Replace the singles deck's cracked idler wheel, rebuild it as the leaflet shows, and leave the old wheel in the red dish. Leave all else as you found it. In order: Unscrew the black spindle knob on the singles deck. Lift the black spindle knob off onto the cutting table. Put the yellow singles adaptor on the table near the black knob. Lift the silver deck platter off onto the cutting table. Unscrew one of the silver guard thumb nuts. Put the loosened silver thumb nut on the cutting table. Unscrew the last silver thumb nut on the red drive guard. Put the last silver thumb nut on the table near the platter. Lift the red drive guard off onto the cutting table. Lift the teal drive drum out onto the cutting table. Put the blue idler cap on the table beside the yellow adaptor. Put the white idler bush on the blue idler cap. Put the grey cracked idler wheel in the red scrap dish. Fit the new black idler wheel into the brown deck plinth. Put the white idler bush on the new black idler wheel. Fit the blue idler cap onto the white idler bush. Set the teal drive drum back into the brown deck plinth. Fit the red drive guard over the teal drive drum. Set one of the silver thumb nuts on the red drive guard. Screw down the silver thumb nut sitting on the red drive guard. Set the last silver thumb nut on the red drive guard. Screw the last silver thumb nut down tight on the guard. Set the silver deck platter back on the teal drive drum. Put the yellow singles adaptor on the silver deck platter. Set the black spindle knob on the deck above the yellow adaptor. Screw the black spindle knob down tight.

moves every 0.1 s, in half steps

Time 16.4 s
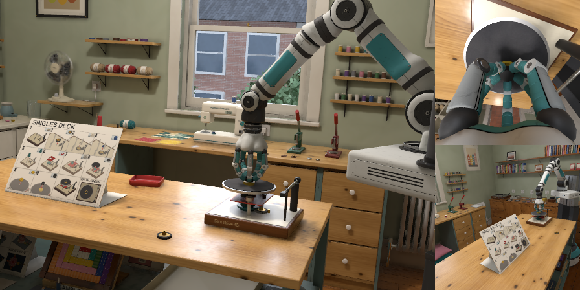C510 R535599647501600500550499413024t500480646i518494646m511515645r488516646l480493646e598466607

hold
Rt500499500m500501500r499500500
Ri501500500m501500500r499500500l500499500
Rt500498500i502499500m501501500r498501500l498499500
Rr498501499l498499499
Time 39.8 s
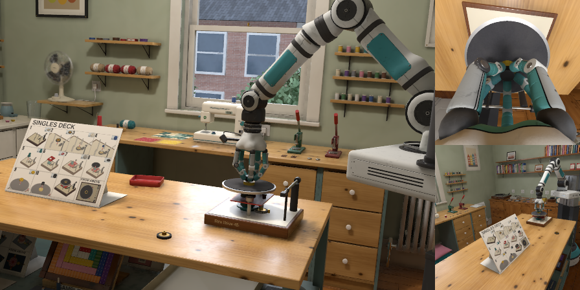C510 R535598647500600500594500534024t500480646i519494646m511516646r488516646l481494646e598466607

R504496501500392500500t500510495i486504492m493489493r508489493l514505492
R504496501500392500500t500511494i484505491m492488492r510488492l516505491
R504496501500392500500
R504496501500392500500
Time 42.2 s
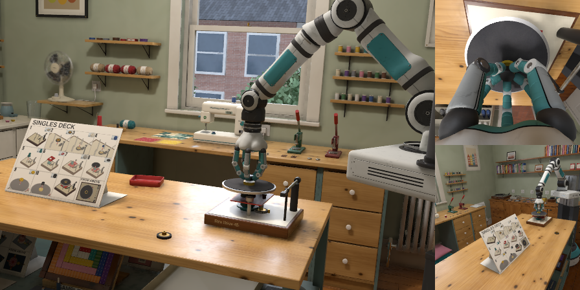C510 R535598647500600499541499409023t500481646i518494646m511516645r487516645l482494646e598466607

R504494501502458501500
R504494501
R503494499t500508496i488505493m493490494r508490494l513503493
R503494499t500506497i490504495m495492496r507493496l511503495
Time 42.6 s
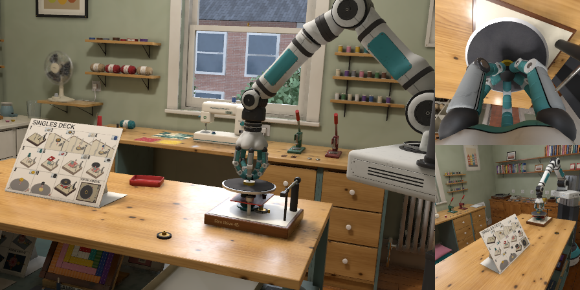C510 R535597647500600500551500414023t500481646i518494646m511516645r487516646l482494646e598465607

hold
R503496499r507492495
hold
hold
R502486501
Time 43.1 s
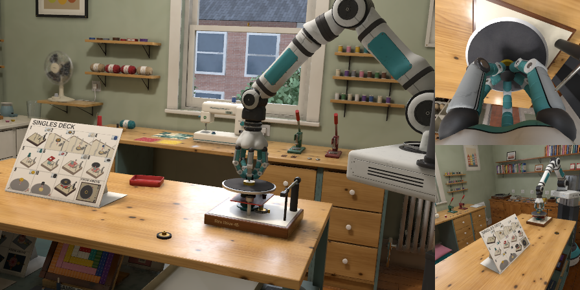C510 R535597647500600500550500414024t500481646i519494646m511516646r488516646l481494646e599465607

R501472498
R499466487500502500500
R494470469500504500500
R485486444500506500500
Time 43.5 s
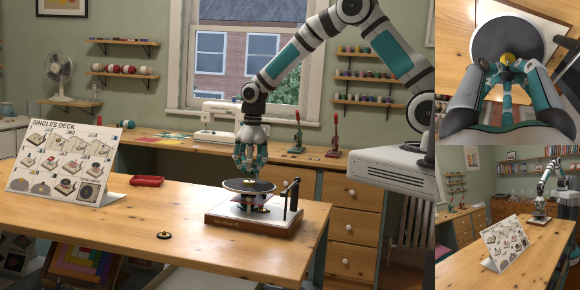C510 R534591644500600500549500413024t500481646i519494646m511516646r488516646l481494646e601462604

R478508421498510499500
R473526410498512499500
R473534410499510502500
R475542411499510502500
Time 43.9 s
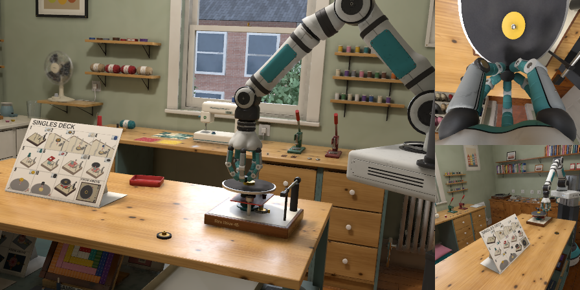C510 R528596626500600500543500409024t500481646i519494646m511516646r488516646l481494646e596463597

R477548412499510502500t500507497i488504494m493490494r508490494l513503494
R476554417500510500500t500506497i490503494m494491494r507491494l511503494
R478558421500510500500t500507497i489504494l512503494
R480564426499510502500t500506497i490504495m494492495r507492495l511503494
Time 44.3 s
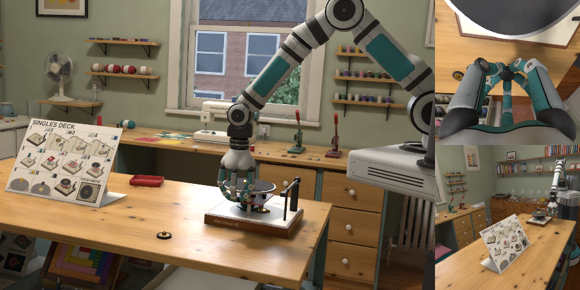C510 R523608608501600500535500406023t500481646i519494646m511515646r488516646l481494646e588468591

R482572433499508502500t500508496i488505494m493491494r507491494l513503493
R486580445499506502500t500509495i486505493m492490493r508489493l514504492
R489580459499504502500t500510494i485506491m491488492r509488492l516504491
R497568476t500510495
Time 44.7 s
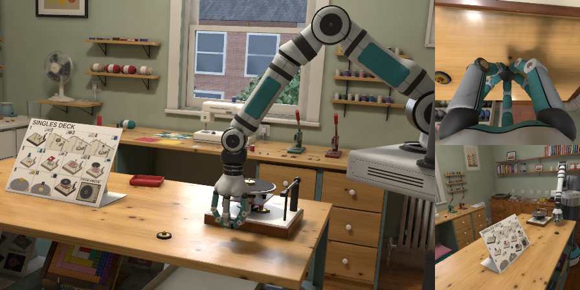C510 R519625596501600500531500405023t500481646i518494646m511516646r488516645l482494646e578479586

R500552493499502502500
R503532499i485506492r510488492
R503518499t500506497i490504495m494492495r507492495l511502494
hold
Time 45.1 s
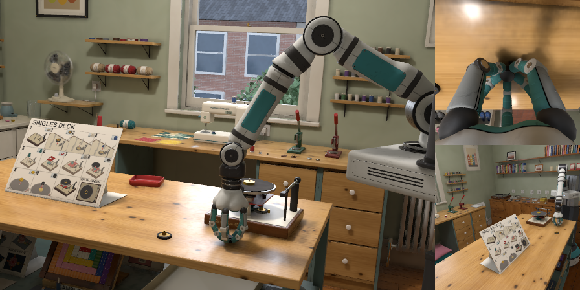C510 R519633595500600499530499405023t500481646i518494646m511516646r488516646l482494646e574485586

R503500499
hold
hold
Rt500503499i495502498m497496498r504496498l506502498
R503496499t500501500i499500500m500499500r500499500l501500500
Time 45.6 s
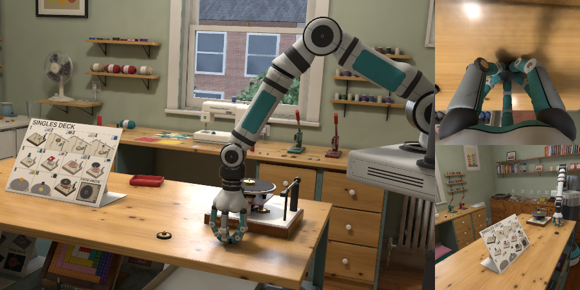C510 R519633595500600499530499405024t500481646i519494646m511516646r488516646l481494646e574485586

Rt500499500i501500500m500501500r500501500l499500500
R503494499r500501499
R502494501t500499499i501500499m500501499r500501499l499500499
R502492501t500499499m501501499r499501499l499499499
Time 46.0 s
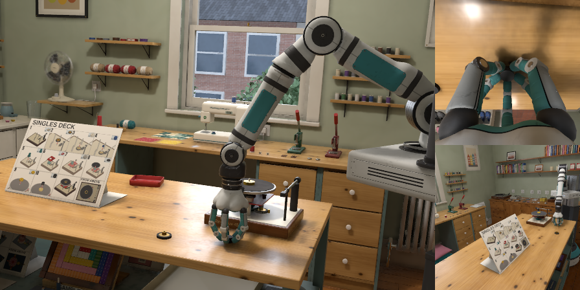C510 R519633595500600499530499405027t500479646i520493646m512517646r487518646l480494646e574485586

R503490499t500496500i504499500m503503500r498503500l497498500
R503490499i503499500m502503500
Ri503499500
Rt500498500i502499500l498500500
Rm501501501r500501501
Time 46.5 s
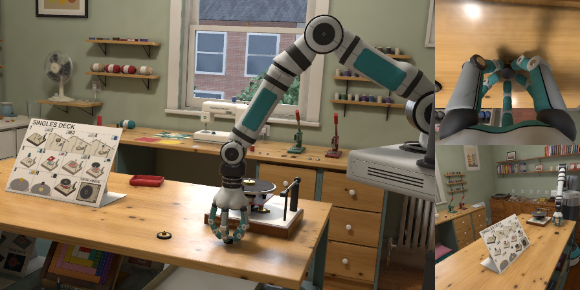C510 R519632595500600499530499405034t500475646i524492646m514520646r485520646l477492646e575484586

Rm501501501
R503492499t500497501i503499501m502503501r499502501l497499501
R503472499t500494500i506498500m504505500r496505500l494498500
R504446505t500492500i507498500m505506500r495506500l492498500
R508422520r496505500l494498500
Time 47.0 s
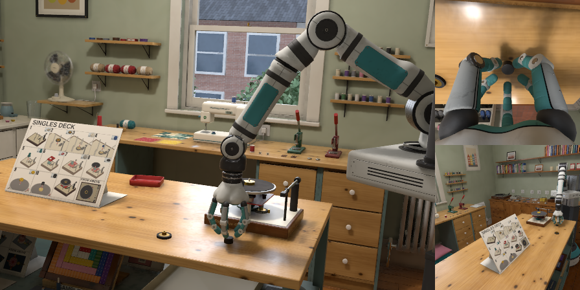C510 R519626595500600499530499405045t500469646i529490646m518525646r482525646l471491646e577480586

R515408539
R520408557
R525414567
R528424577501500498500
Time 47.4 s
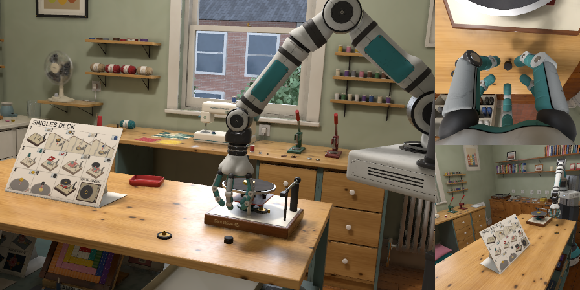C510 R522607606500600499530499405052t500466646i532490646m520527646r480527647l468490646e588468590

R530430585
R529438589
R531444590
R533450594
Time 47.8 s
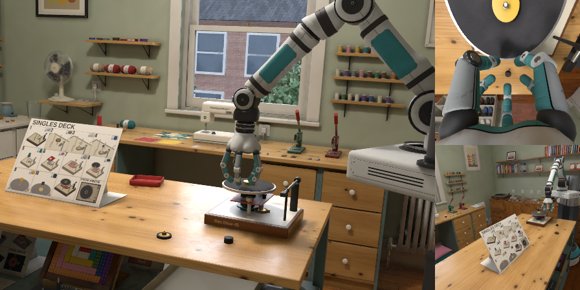C510 R527595622500600499530499405052t500466646i532490646m520527647r480527647l468490646e597462596

R534458597
R531474590
R527492575
R518516548
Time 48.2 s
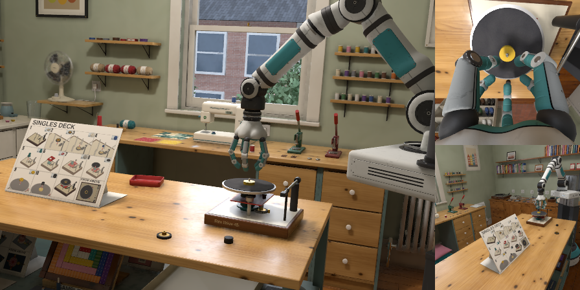C510 R534588644500600499530499405052t500466646i532490646m520527647r480527647l468490646e602461603

R510532521
R504524505
R503508499
hold
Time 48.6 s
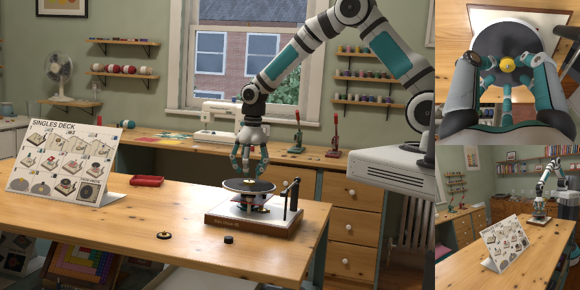C510 R535593647500600500530500405052t500466646i532490646m520527647r480527647l468490646e600463606

hold
R503514499
R503528499
R503534499
